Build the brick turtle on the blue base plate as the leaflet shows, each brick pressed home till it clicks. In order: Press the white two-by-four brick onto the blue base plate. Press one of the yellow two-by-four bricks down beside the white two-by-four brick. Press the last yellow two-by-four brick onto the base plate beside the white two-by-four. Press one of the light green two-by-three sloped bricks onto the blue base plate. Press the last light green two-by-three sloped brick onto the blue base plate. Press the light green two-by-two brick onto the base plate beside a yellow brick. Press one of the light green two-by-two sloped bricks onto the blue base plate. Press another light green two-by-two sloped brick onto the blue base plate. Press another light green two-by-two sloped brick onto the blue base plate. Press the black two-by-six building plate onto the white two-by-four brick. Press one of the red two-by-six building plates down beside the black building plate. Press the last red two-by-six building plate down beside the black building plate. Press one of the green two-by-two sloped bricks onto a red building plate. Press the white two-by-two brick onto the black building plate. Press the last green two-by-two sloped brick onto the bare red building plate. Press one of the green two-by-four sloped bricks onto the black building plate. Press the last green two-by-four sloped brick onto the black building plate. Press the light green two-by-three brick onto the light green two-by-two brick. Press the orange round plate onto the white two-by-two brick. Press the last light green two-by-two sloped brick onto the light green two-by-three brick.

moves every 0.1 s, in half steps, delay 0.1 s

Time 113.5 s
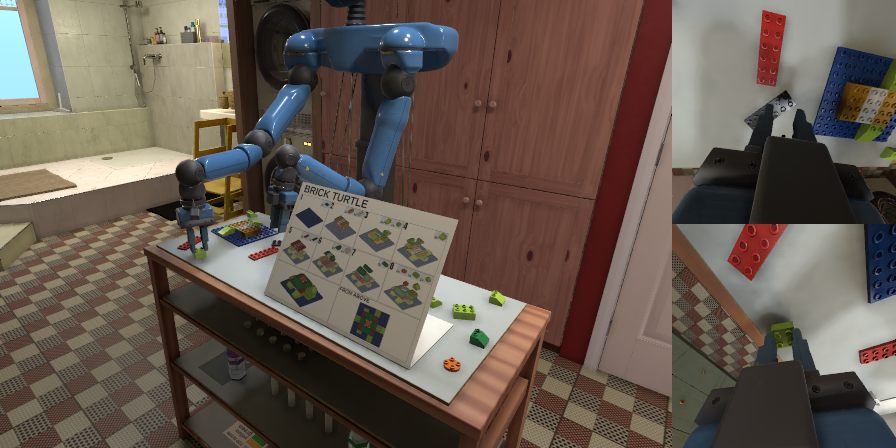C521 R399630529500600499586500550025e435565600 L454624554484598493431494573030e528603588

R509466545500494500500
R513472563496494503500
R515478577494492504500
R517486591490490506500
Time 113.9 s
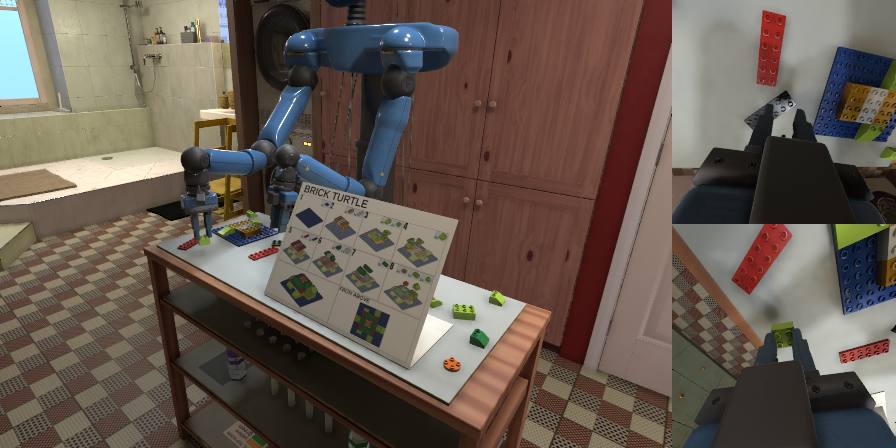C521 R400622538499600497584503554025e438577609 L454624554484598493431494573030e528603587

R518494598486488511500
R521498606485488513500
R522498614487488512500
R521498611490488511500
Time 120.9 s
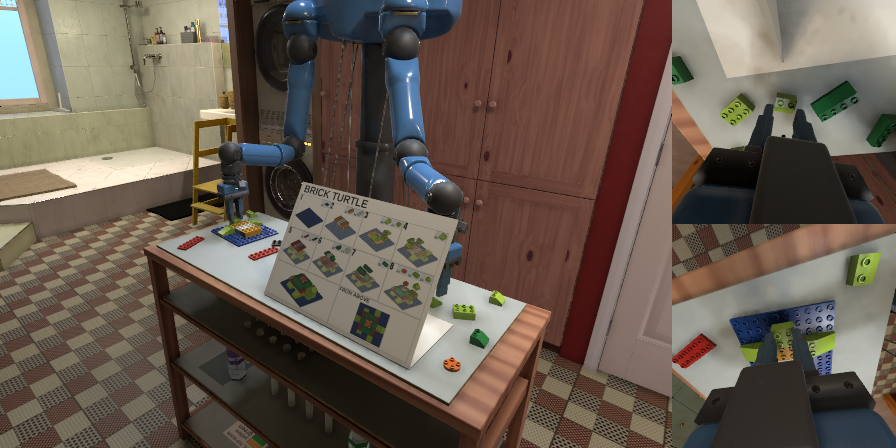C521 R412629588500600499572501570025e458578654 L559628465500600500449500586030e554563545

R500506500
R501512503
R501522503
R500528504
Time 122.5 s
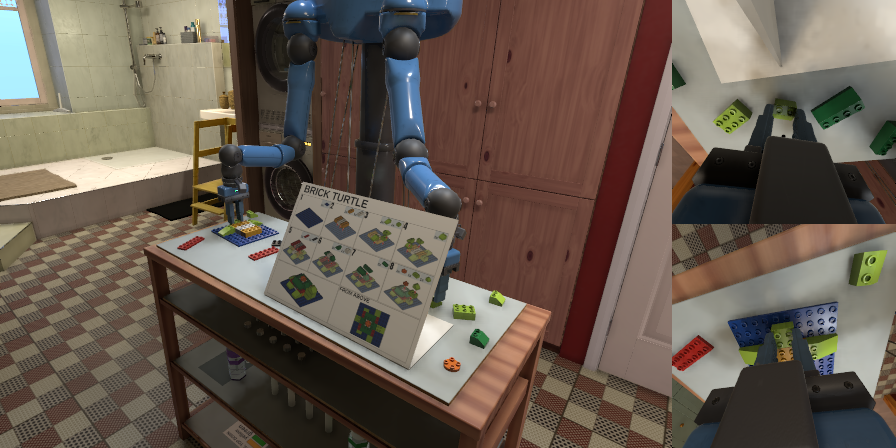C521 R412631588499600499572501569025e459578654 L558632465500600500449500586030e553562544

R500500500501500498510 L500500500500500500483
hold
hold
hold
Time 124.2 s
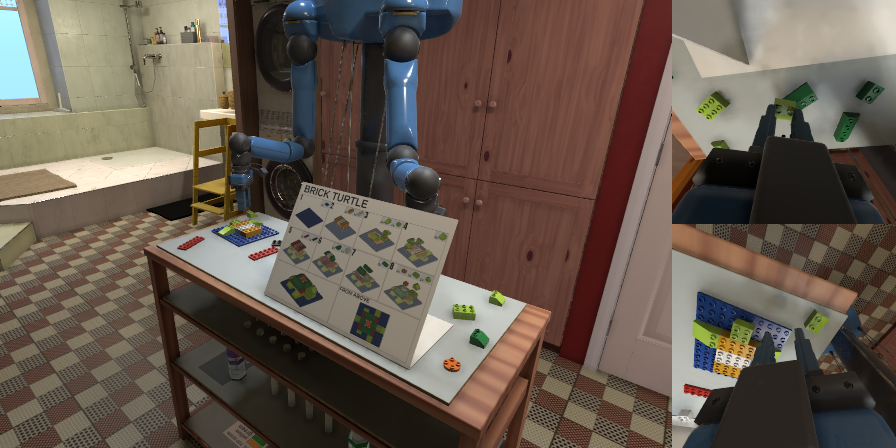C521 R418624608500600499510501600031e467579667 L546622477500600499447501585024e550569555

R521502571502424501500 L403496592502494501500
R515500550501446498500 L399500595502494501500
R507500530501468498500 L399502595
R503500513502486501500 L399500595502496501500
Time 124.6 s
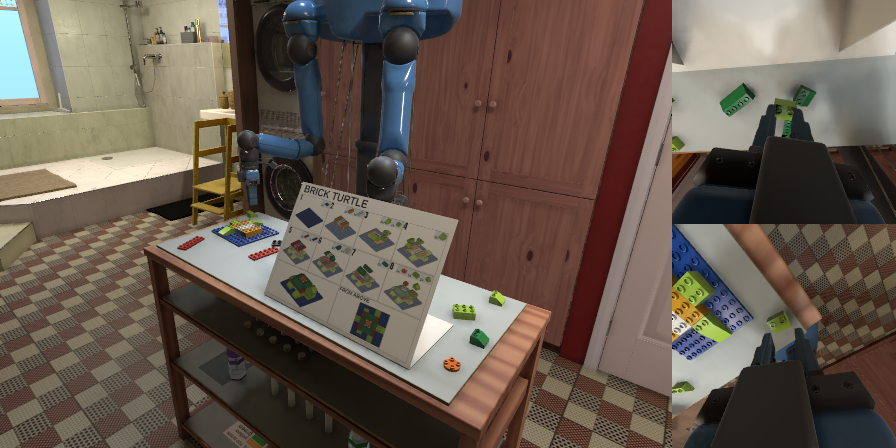C521 R422624622501600499461501592031e478579677 L525621497501600499444501583024e544575571

R501500503502496501500 L397500594502494501500
L397500594502494501500
R500500500 L399500595502494501500
L399500595501494503500
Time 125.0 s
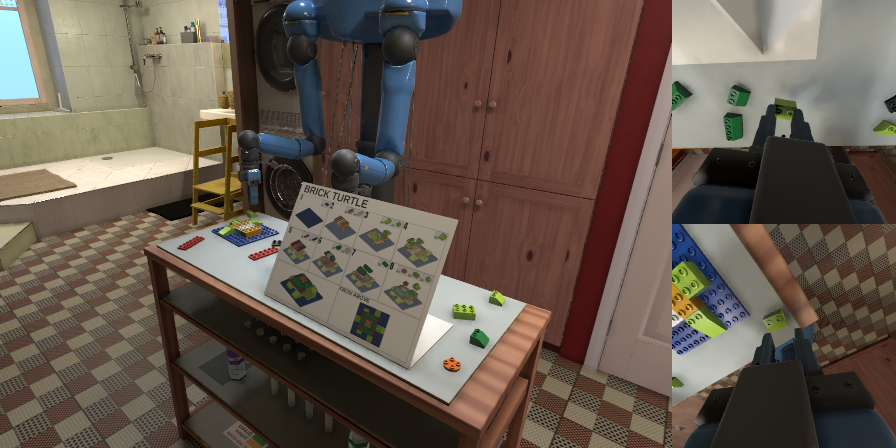C521 R422624623500600500458500591031e479578677 L503620517501600499440501580024e543578584

L399500595501494503500
L399500595502494501500
L399500595502494501500
R500500500 L397500594502494501500
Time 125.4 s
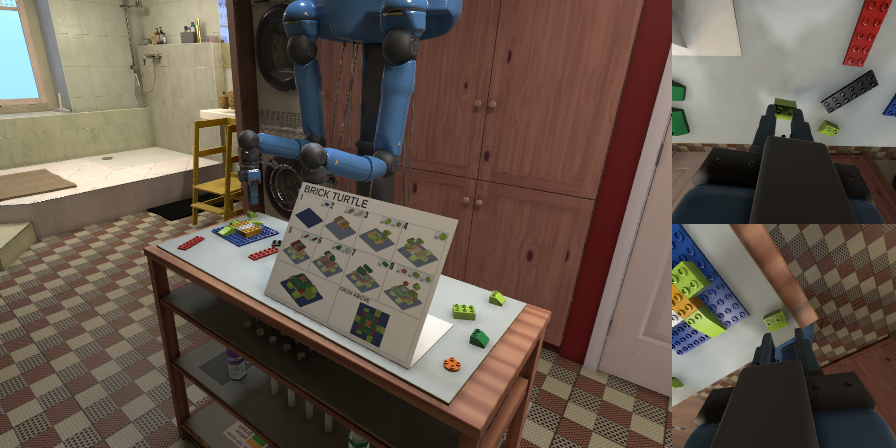C521 R422624623500600500458500591031e478578677 L481620538501600499437501577024e541579589

L395500593
L397500594502496501500
L397498594501494503500
L403500590501494503500
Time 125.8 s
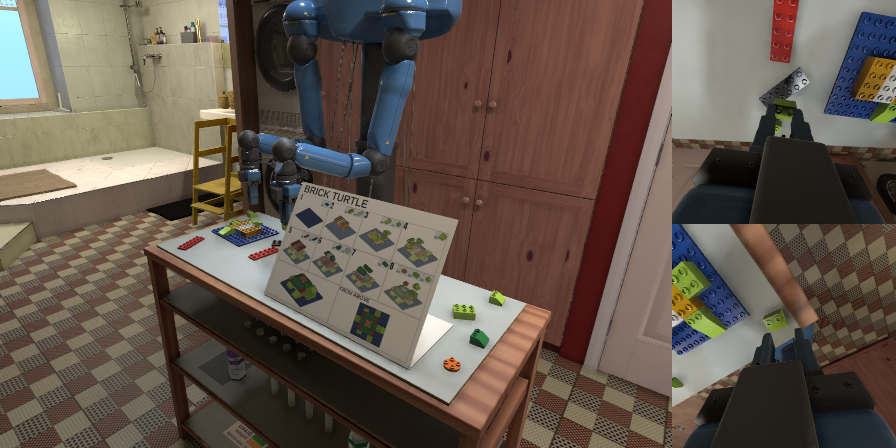C521 R422624623500600500458500591031e479578677 L459620559501600500434501575024e532577589

L412504581502494501500
L427506566
L443508552500498500500
L461510534
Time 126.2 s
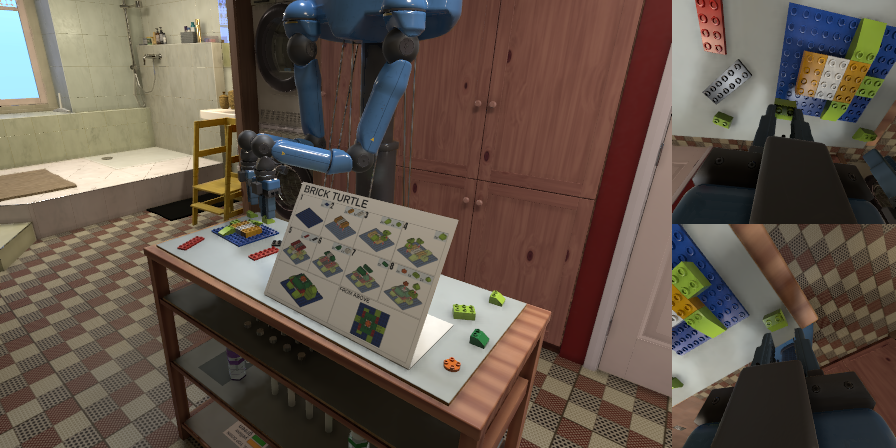C521 R422624623500600500458500591031e479578678 L442621575501600500431501573024e520574591

L477510520501498503500
L488506510
L498504504
hold
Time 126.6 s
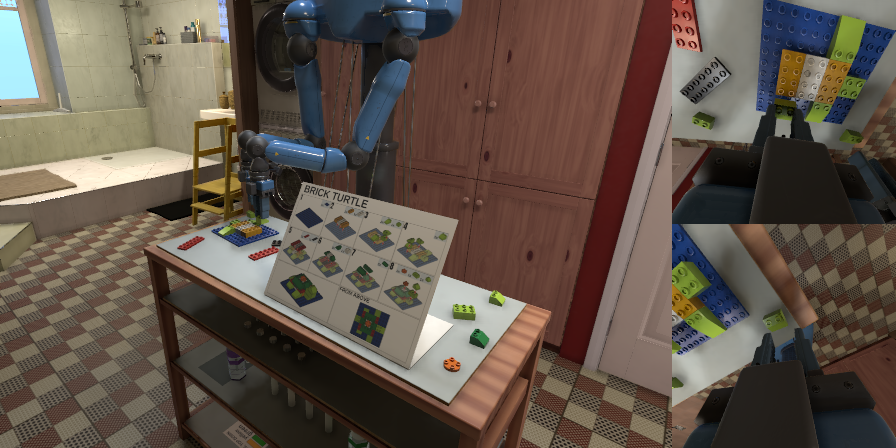C521 R422624623500600500458500591031e479578678 L437623579500600500431500572024e516573592

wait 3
L500500500
hold
hold
L502508501
L504518502
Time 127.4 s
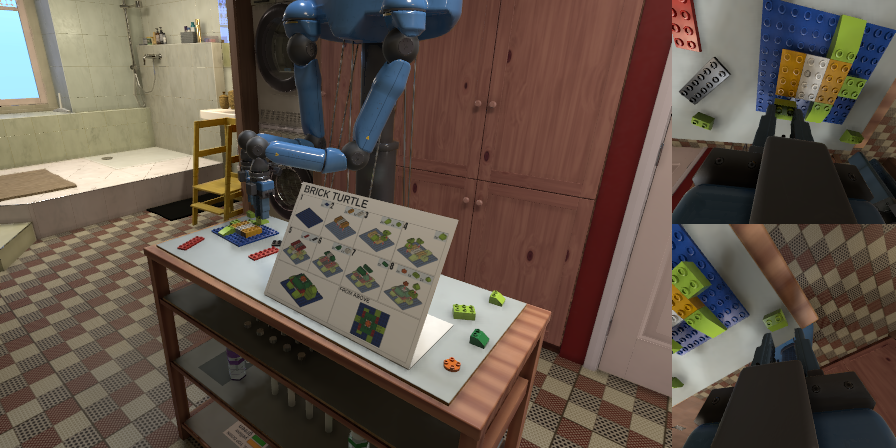C521 R422624623500600500458500591031e479578677 L437623579500600500431500572024e516573592

L502526501
L498528499
L498520499
L499510497
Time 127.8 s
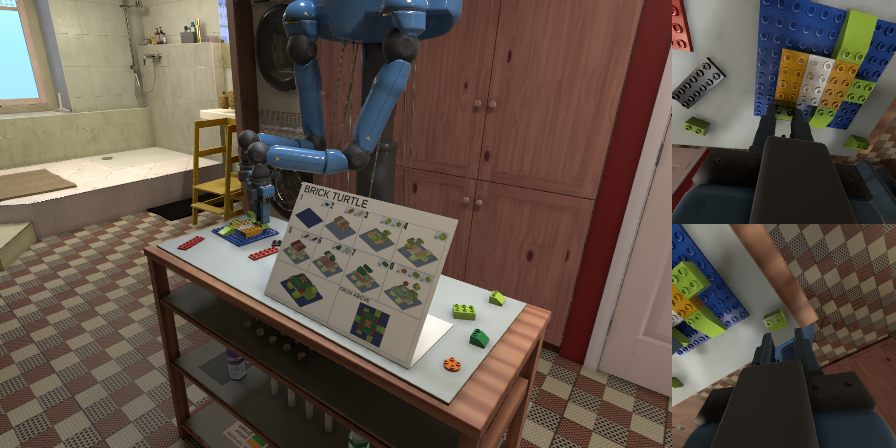C521 R422624623500600500458500591031e479578677 L438627579500600500431500572024e516573592

L501506498
L500506500
L502514501
L504522502
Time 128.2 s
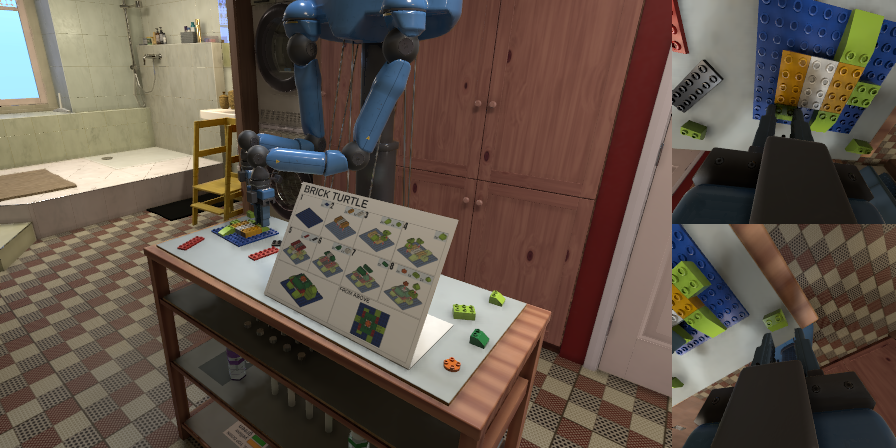C521 R422624623500600500458500591031e479578677 L437630579500600500431500572024e516573592

L506530501498500499500
L506534501
L507536499501500498500
hold
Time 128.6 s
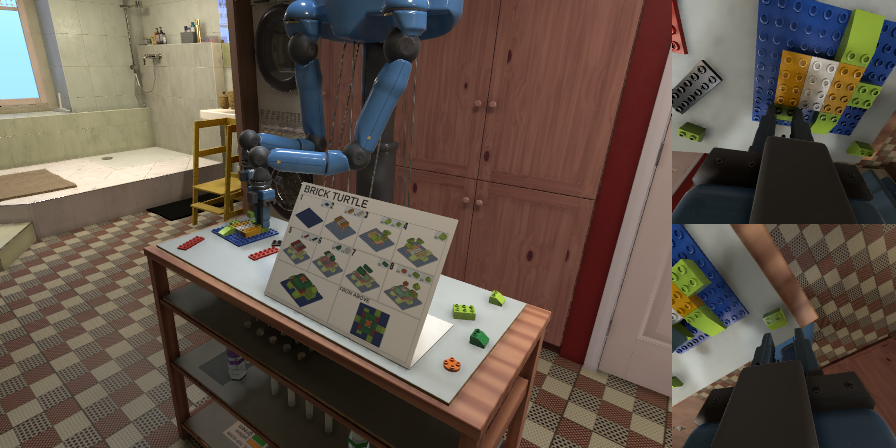C521 R422624623500600500458500591031e479578677 L437631579498600498431500572024e517573592

hold
hold
L504518500
L502504501502500496510
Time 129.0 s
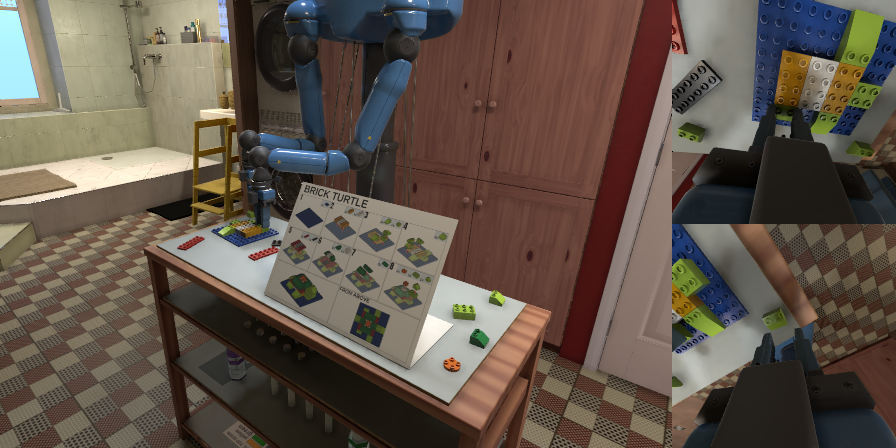C521 R422624623500600500458500591031e479578678 L437631579498600498431500572024e517573592

L502502501
hold
hold
L500502500
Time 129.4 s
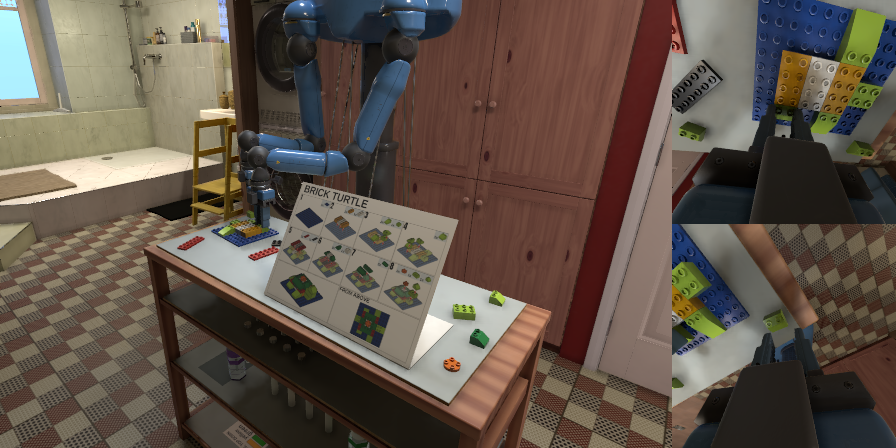C521 R422625623500600500458500591031e478579677 L437631579499600499431500572024e517573592

hold
L498498499
L501490498
R503500499 L506482496
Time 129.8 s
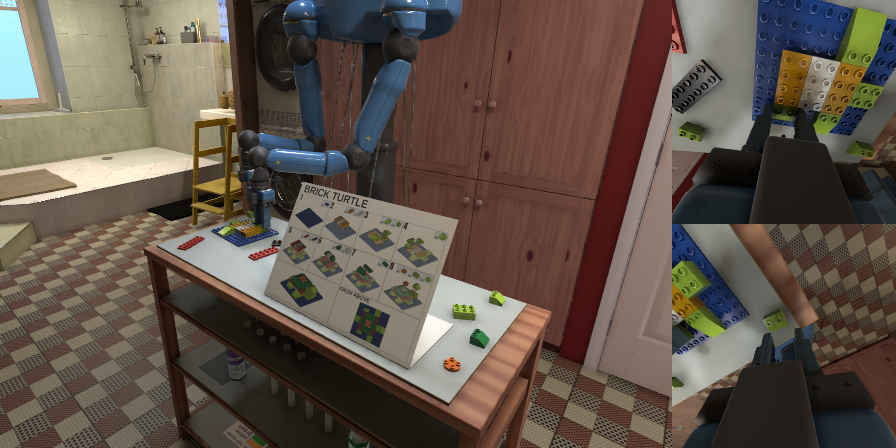C521 R422624623500600500458500591031e479578677 L437631579499600499431500572034e517573592

R511500492 L521478486
R521500479 L538476470500500500496
R540500460 L561480450
R559500440 L582490434
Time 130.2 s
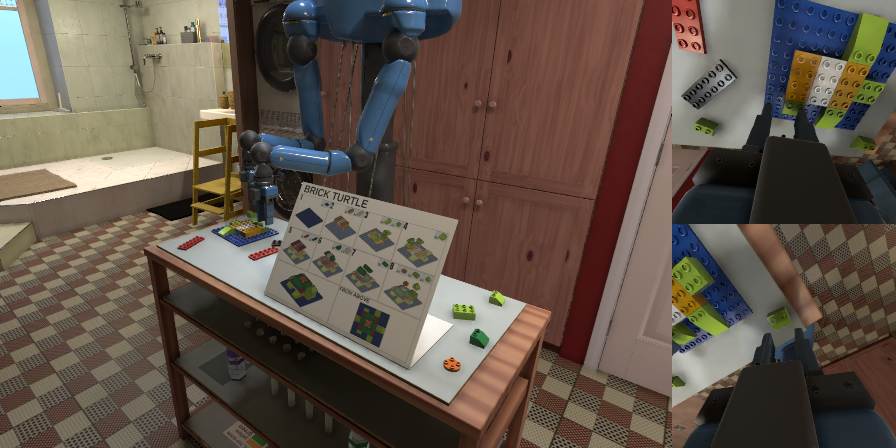C521 R424624621500600500458500591031e478578678 L442626576499600499431500572034e520574592

R574500423 L593498426501500498500
R583500414 L597502421
R585500410 L598502419
R585500410 L598502419
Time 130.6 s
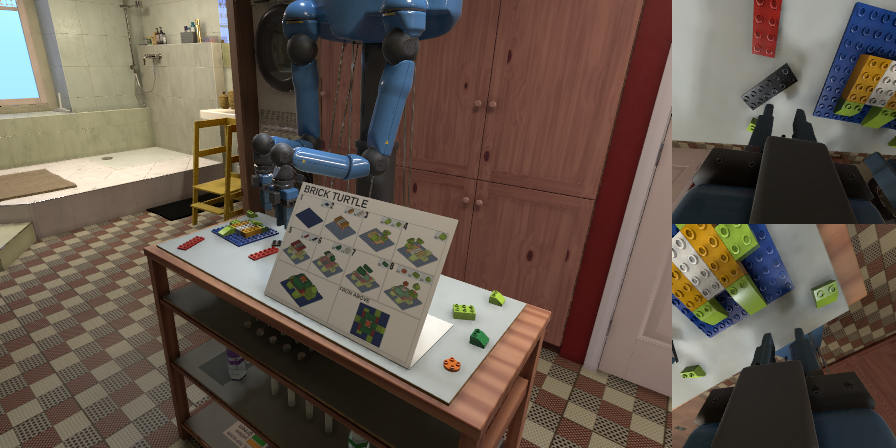C521 R439625605500600500458499591031e473579676 L461625560499600500431500572030e534578591

R587500411 L598504419
R588500410 L600504420
R588500410 L598502419
R585500410 L598502419
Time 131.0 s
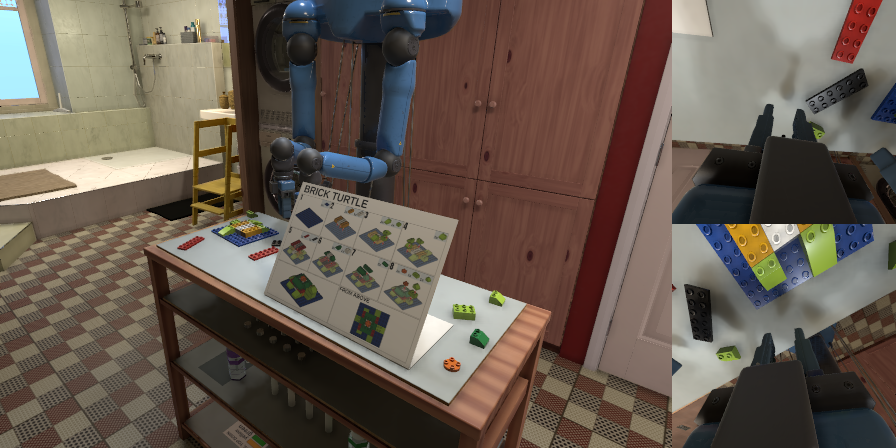C521 R458625586500600501458499591031e468579664 L483625542499600500431499572030e544579593

R575502421 L590504427
R563506436 L576504437
R543508454 L554502455499500497500
R524510474 L531500473
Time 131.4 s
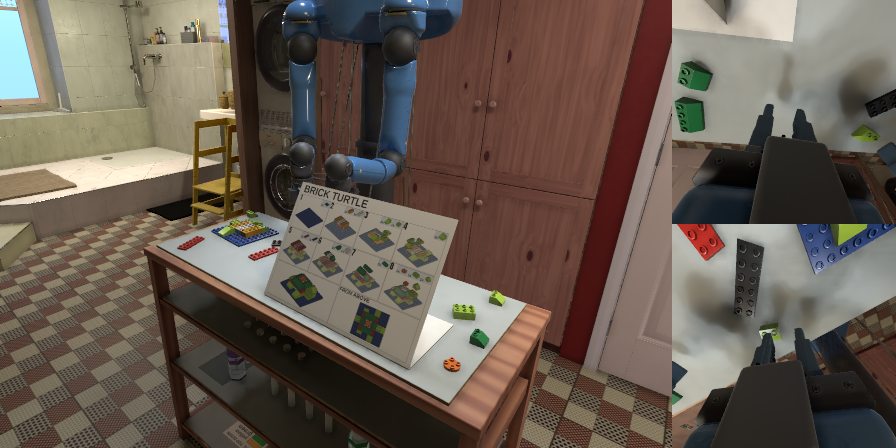C521 R475626569500600501458499591031e470577648 L503626526499600500431499572030e547579592

R510510489 L513500488
R501506498
hold
hold
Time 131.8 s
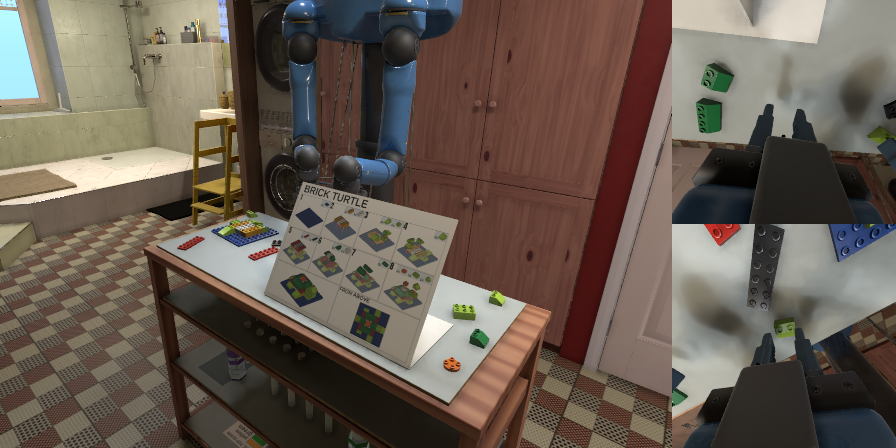C521 R478628565500600500458500591031e471576644 L507626523500600500431500572030e547579591

R500500500
hold
hold
R499506502
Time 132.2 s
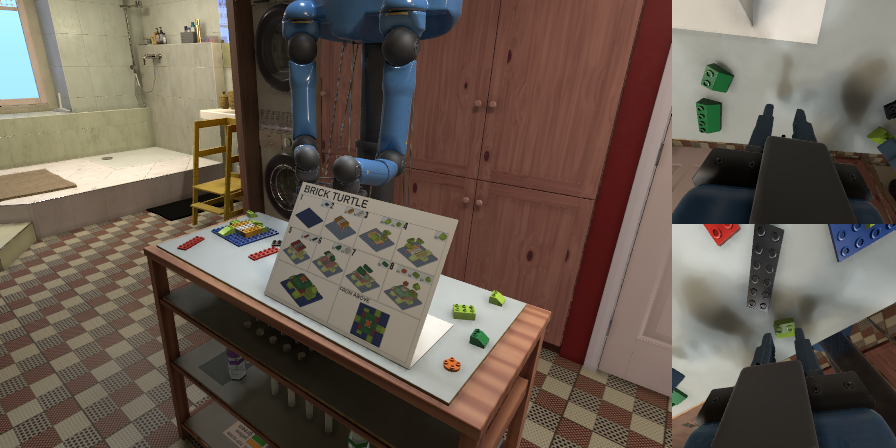C521 R478628565500600500458500591031e471576645 L507626523500600500431500572030e546579591

R499512502
R499516502
R498516499
R500514500
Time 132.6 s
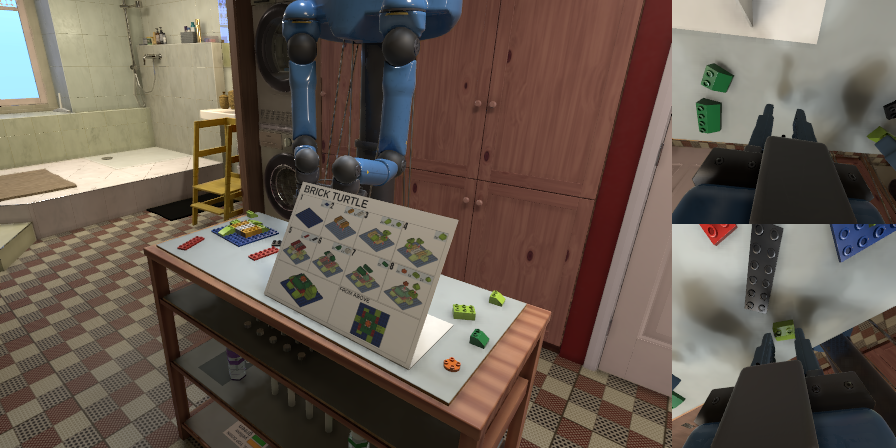C521 R478630566500600500458500591031e471576645 L507626523500600500431500572030e546579591

R500508500
hold
hold
R500500500500500500483
hold
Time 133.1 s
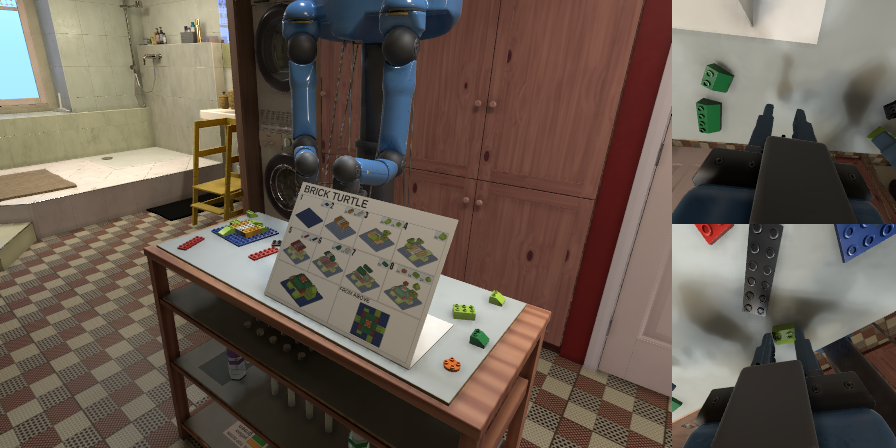C521 R478632565500600500458500591031e471576645 L507626523500600500431500572030e546579591

hold
hold
hold
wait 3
R500494500 L513498491500506500500
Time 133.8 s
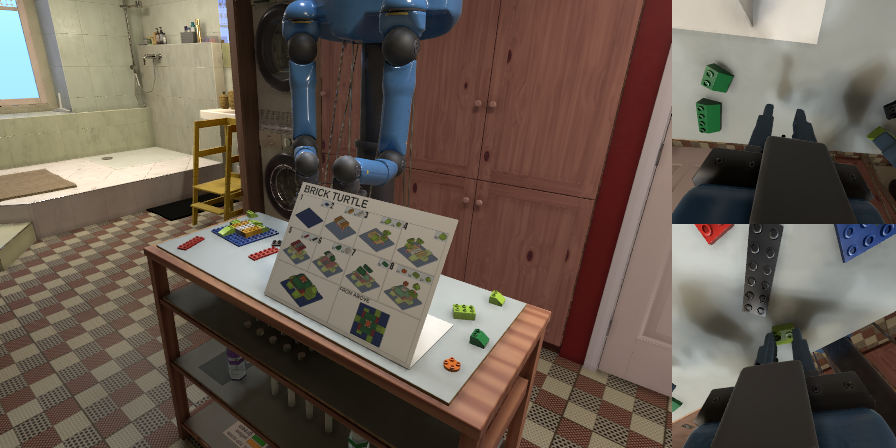C521 R478632565500600500458500591024e471576645 L507626523500600500431500572030e546579591

R499486502 L529498481500512500500
R493476501500506500500 L555498467500524500500
R482470500500516500500 L580500453500534500500
R462466499500532500500 L602500439500544500500
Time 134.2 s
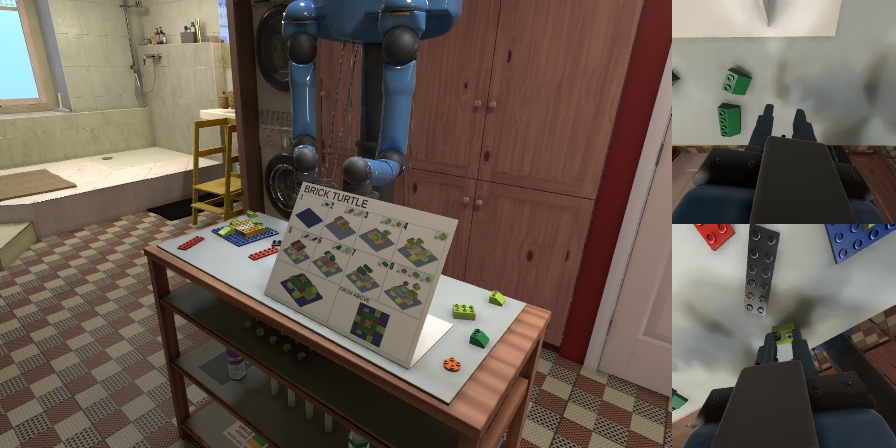C521 R476628566500600500461500592024e470577645 L516626517500600500441500581030e547579590

R442466500500548500500 L614498432500550500500
R418470499500566500500 L619498427500552500500
R402476500500580500500 L619498427499552497500
R393488500502588501500 L619496427499552497500
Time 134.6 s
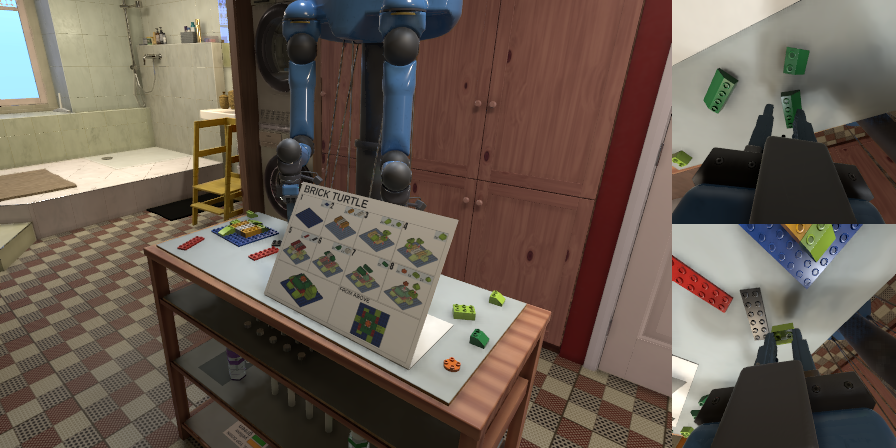C521 R462621566501600499502501600024e468576645 L540626502499600500475499597030e548578582

R393498500501590503500 L619496427498552499500
R409504499501576503500 L620498426498552499500
R428506500499560502500 L622498427499552497500
R451506500499542502500 L622496427499552497500
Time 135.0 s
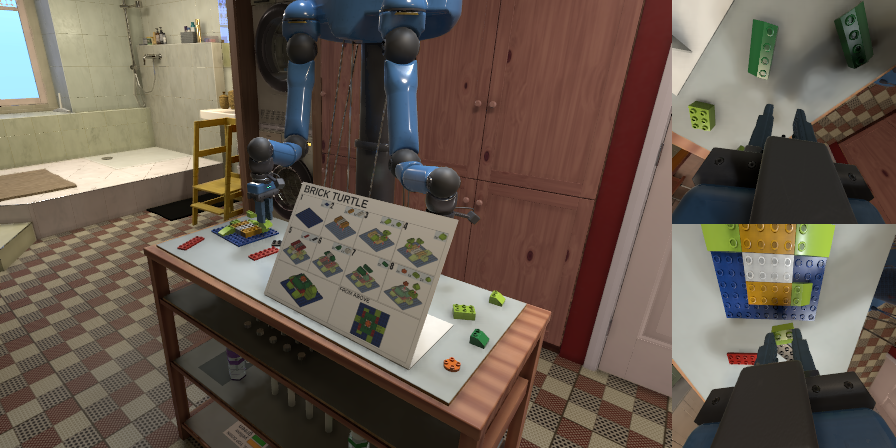C521 R440621566500600500559500580024e462575642 L567625486499600500514500599030e554574567

R471508499500524500500 L619498427498550499500
R487508500500510500500 L608500435498546499500
R497506501 L593502444498540499500
L565506459498530499500
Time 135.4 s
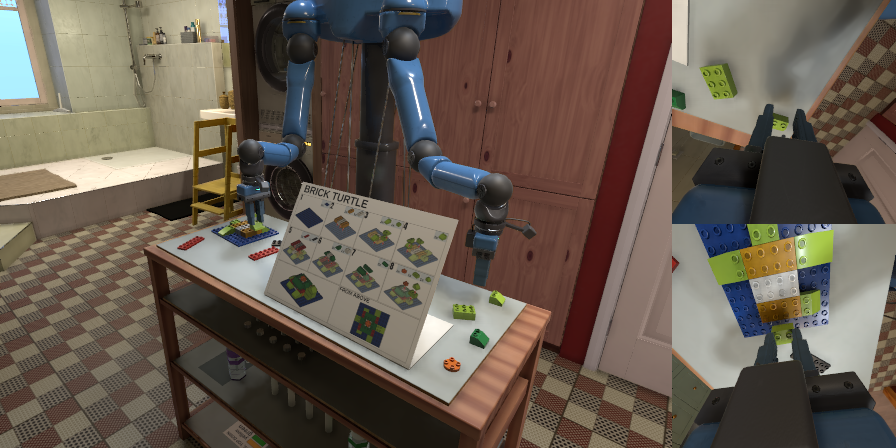C521 R434623565500600500572500569024e459575641 L591626472499600500548500588030e565564549

L539508475498518499500
L517508488499508497500
L504506496
hold
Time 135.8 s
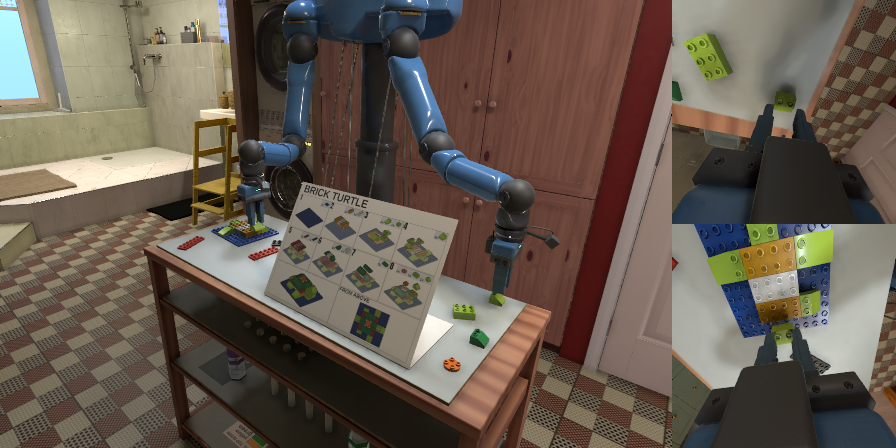C521 R435623565500600500572500570024e460575641 L599628467500600500558500581030e571557541

L498500499500500500500
hold
hold
hold
R498508499500502500500 L499500502
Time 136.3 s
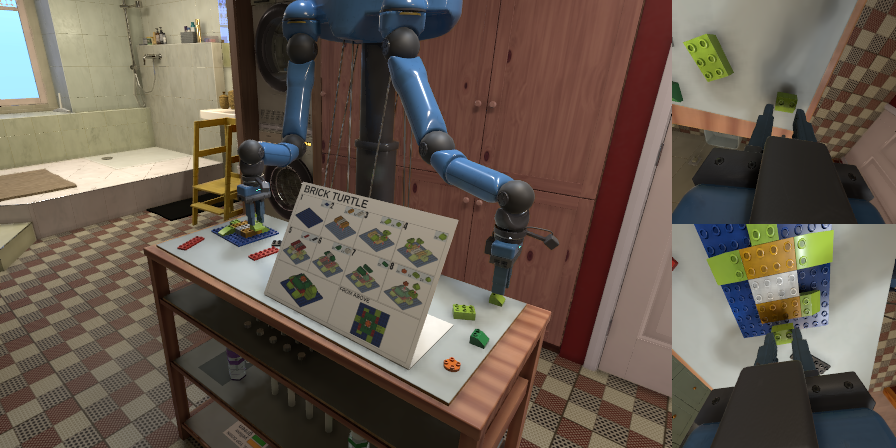C521 R435623565500600500572500570024e460575641 L599628467500600500558500581030e571556541

R499516497
R498524499
R497526501
R499520502
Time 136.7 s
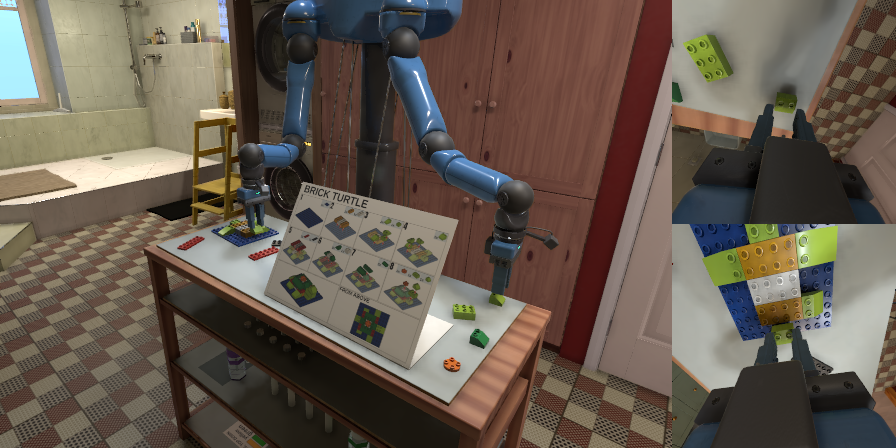C521 R434626565500600500572500569024e460575641 L599628467500600500558500581030e571557541

R499510502
R499506502
R499506502
R499512502
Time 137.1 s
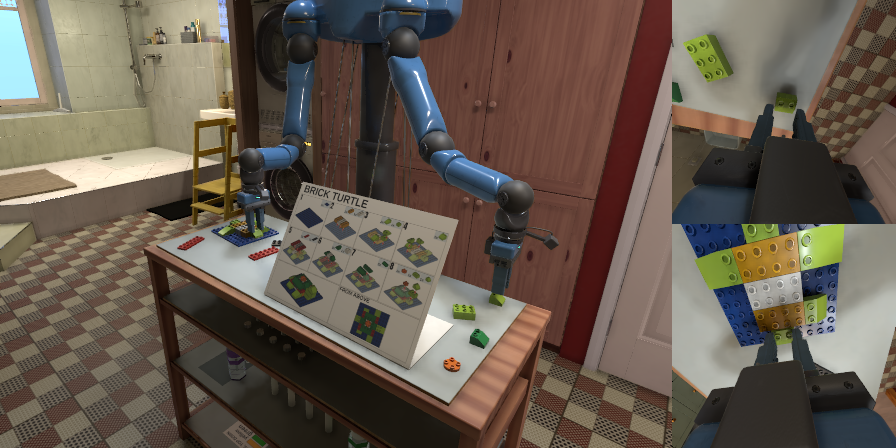C521 R434630565500600500572500569024e460575641 L599628467500600500558500581030e571557541

R501522503501500503500
R500528504
R501534507
hold
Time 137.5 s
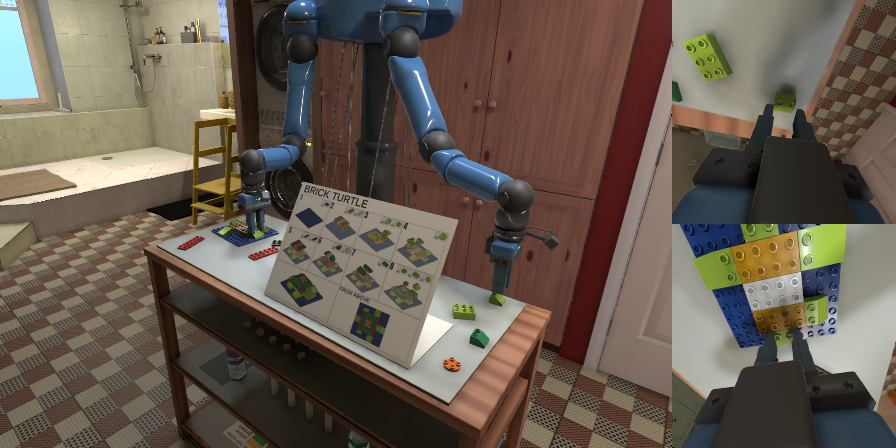C521 R434631565499600500572501569025e460575641 L599628467500600500558500581030e571556541

R501536507
hold
hold
R500518504 L496502500
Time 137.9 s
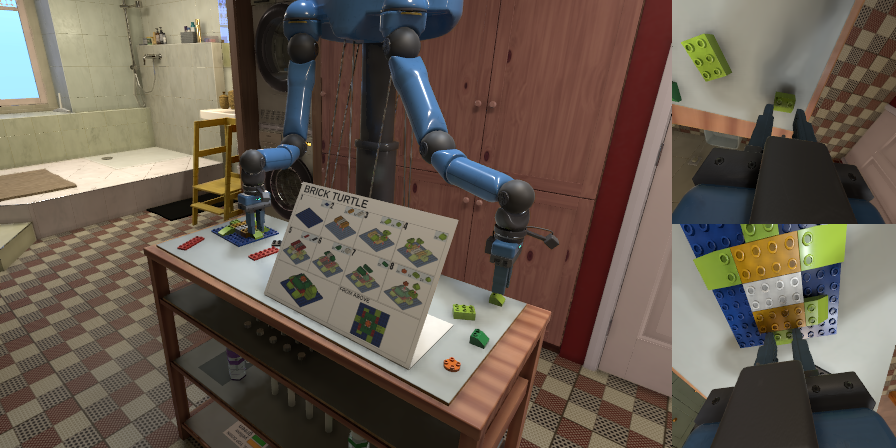C521 R434631565498600499572502569025e460575641 L599628467500600500558500581030e571556541

R499504502 L495504502
R500500500 L495508502
L496510503
L498512504
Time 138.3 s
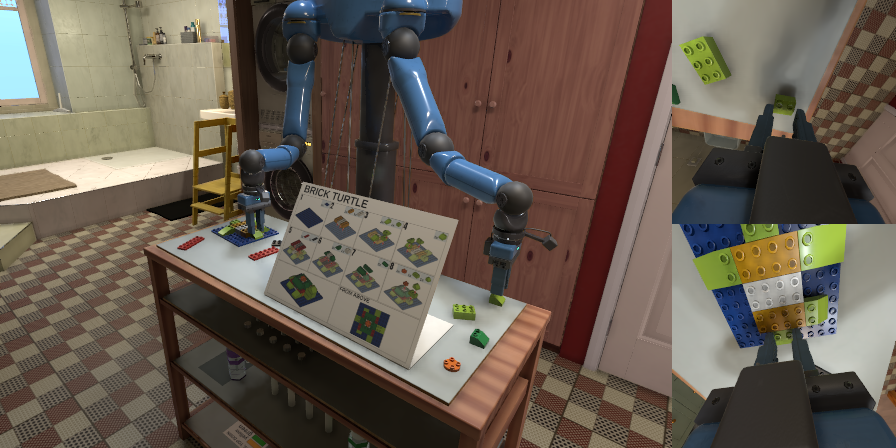C521 R434631565499600500572501569024e460575641 L598629467500600500558500581030e571557542

L499514502
L500512500
L500506500
L500502500
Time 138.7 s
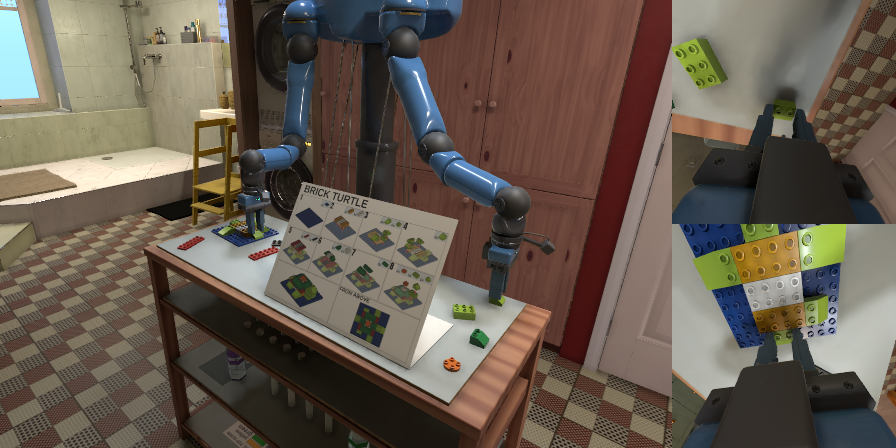C521 R434631565499600500572501569024e460575641 L598632468500600500558500581030e571557541

hold
R500500500500500500511 L500500500500498500483
hold
hold
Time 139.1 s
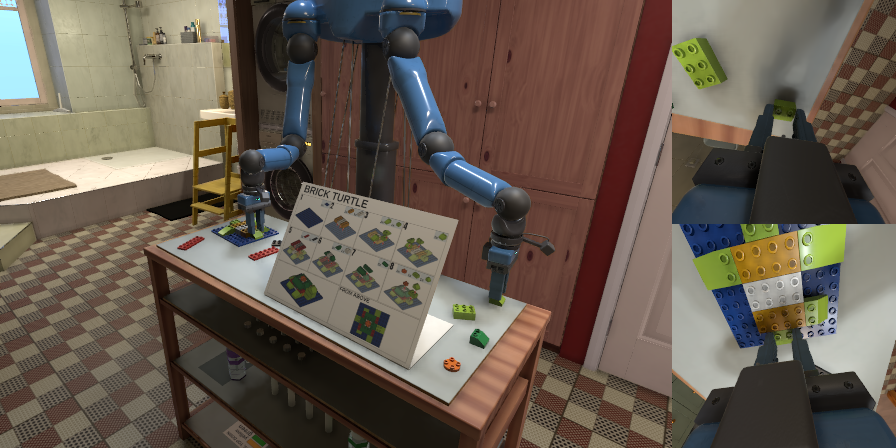C521 R434631565499600500572501569024e460575641 L598632468500600500558500582030e571557541

hold
hold
hold
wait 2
R501492503 L500494500
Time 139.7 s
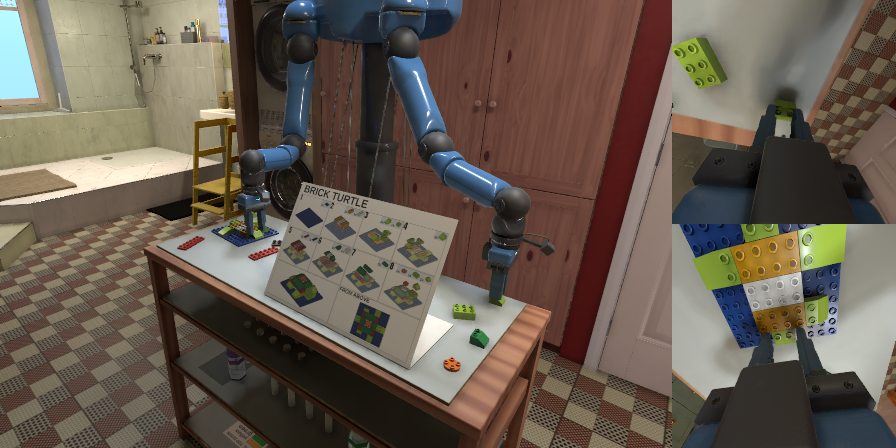C521 R434631565499600500572501569035e460575641 L598632468500600500558500582024e571557541

R501484503500496500500 L500486500
R502476510500482500500 L494478504
R505474521500464500540 L484470510
R510480534501440498540 L468466520
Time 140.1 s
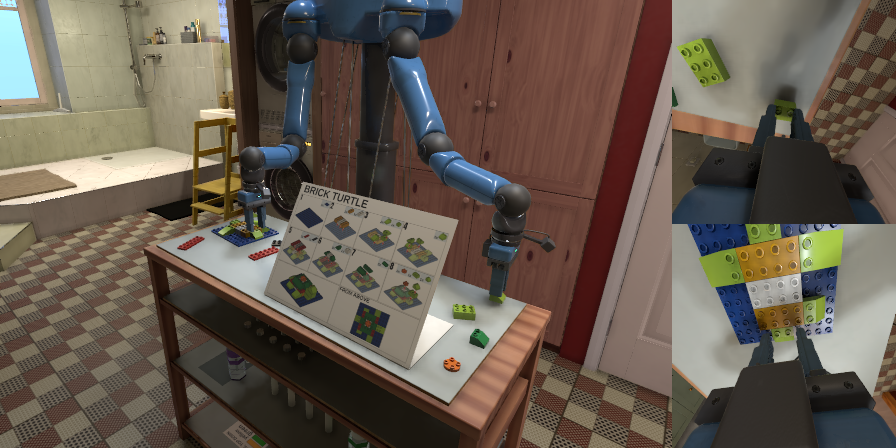C521 R434628566499600500568501573035e460575642 L598629468500600500558500582024e570558542

R511488546501422498540 L451466527
R513494551500410500540 L428472538
R513498554500404500540 L411480547
R515500555501402498532 L396490556
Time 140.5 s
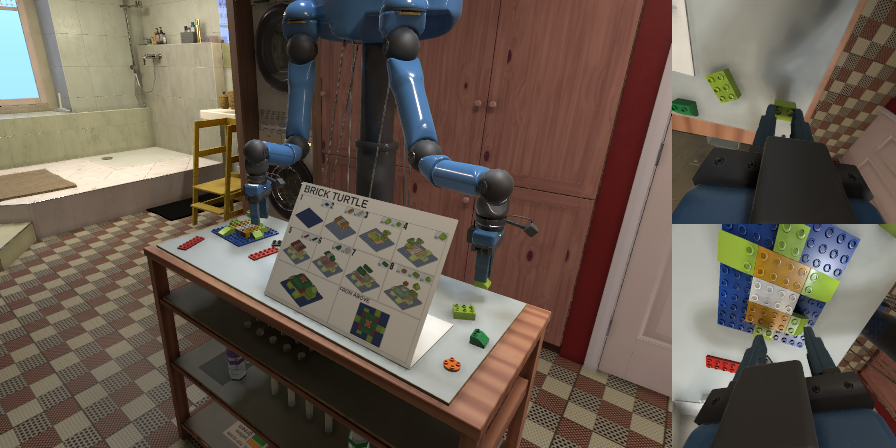C521 R437624575499600500519500598062e463578650 L587622474500600500558500582024e564565550

R515500555503402499500 L386496559
R515500555502402501500 L382500562
R514502552500402500500 L382500562
R514502552501402498500 L381500564
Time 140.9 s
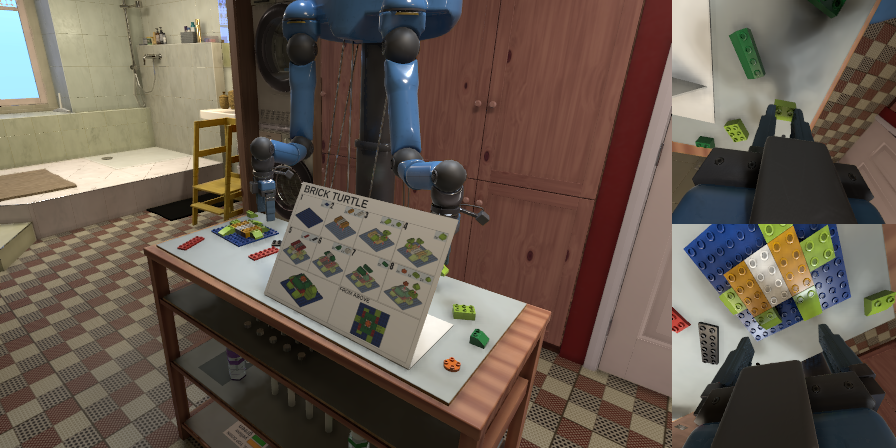C521 R440624587500600500447500585094e466579662 L563621486501600500558500582024e554573565

R514500552501404498500 L381500564
R513500549500412500500 L380500561
R511500541500424500500 L380500561
R508500529500446500500 L379500563
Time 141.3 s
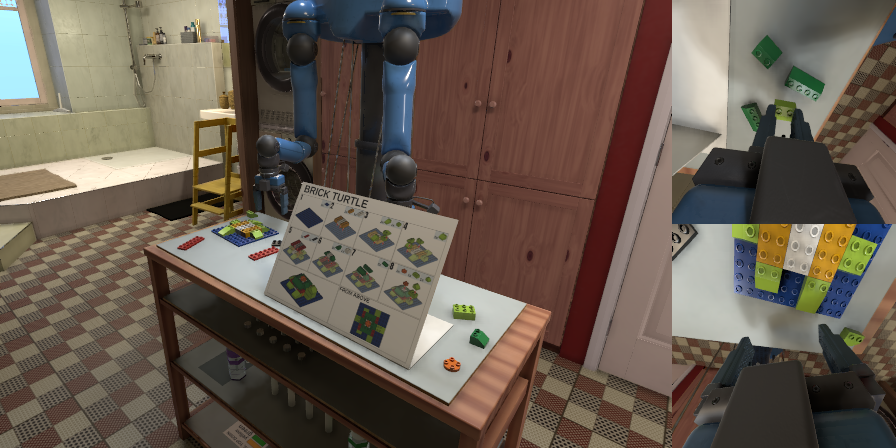C521 R443624599500600500404500530094e470579673 L537620500501600500558500582024e547577578

R504500518500468500500 L379500563
R503500508500486500500 L380502561
L382502562
L380500561
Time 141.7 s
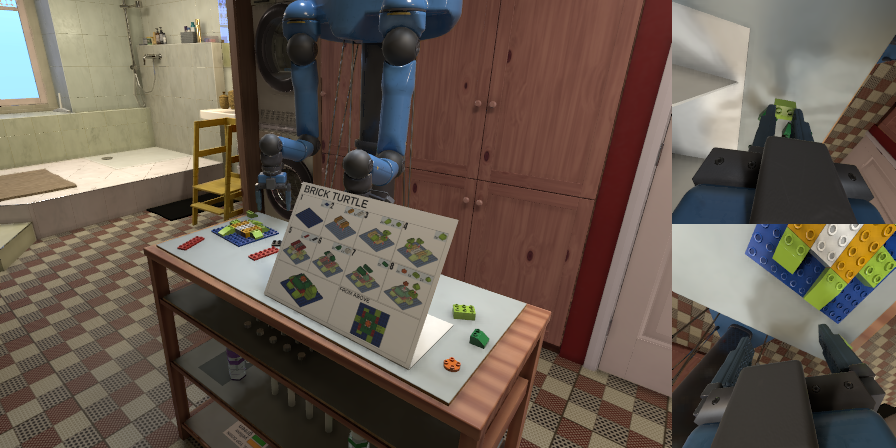C521 R444624603500600500400500502094e472579677 L511620513501600500558500582024e544578584

L380498561
L379500563
L379500563
L380500561501502503500
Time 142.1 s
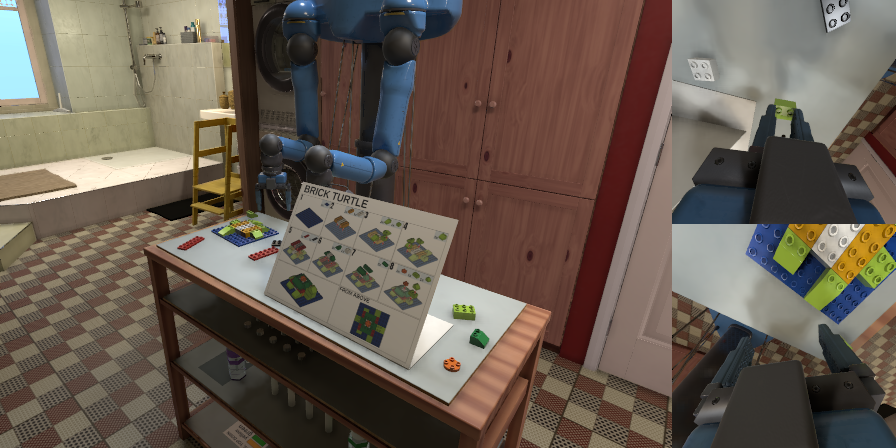C521 R444624603500600500400500502094e472579677 L485620527501600500558500582024e538578584

L381498559501506503500
L388498558500518500500
L397500554500532500500
L406500549501548503500
